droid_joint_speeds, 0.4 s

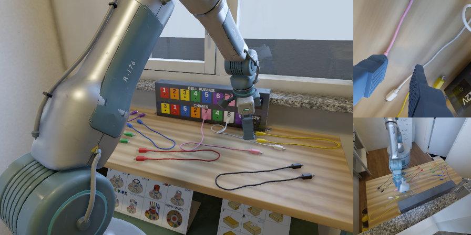R joints -2 34 96 -5 33 64, 673 13 70, 28 -3 -96, 82 52 22, 34. Torso joints 67. Base. Camera -60 -317 460, 68 61 -40, 66 -75 -3

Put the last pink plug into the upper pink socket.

[0.09, 0.03, 0.13, -0.10, -0.11, 0.54, 0.62, 0.000, 0.000, 0.000, 0.000]
